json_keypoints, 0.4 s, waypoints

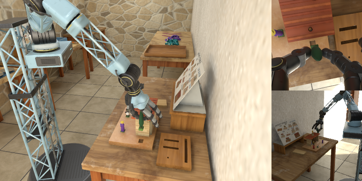R 602 -428 192, 21 24 -95, 85 -52 6, 19, tips 0 -23 175, 30 95 176, 0 20 177, -30 94 176. Camera 484 -1308 789, 9 89 -45, 99 -11 -2
{"arm": {"points": [576.7, -456.3, 306.3, 585.2, -417.9, 191.2, 618.8, -438.3, 193.7], "thumb": [0.0, -22.9, 175.4], "index": [30.3, 94.8, 175.9], "middle": [0.0, 19.8, 177.5], "ring": [-30.3, 94.2, 175.9]}}

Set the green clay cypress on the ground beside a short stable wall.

{"arm": {"points": [570.5, -464.8, 231.9, 589.6, -421.3, 121.0, 610.8, -434.3, 122.3], "thumb": [0.0, -14.4, 172.8], "index": [30.3, 95.0, 175.5], "middle": [0.0, 6.6, 172.9], "ring": [-30.3, 94.3, 175.9]}}
